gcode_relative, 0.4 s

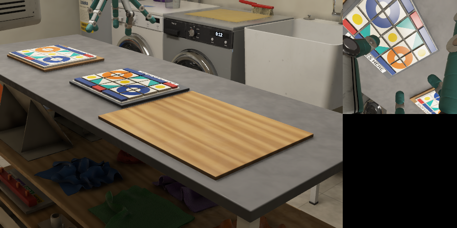R 617 83 187, 1 0 -100, 29 96 1, 109, tips 0 -63 147, 112 -36 130, 36 50 147, -37 51 147, -113 -37 129. Base. Camera -452 -782 436, 79 49 -36, 53 -85 1

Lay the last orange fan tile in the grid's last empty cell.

M2
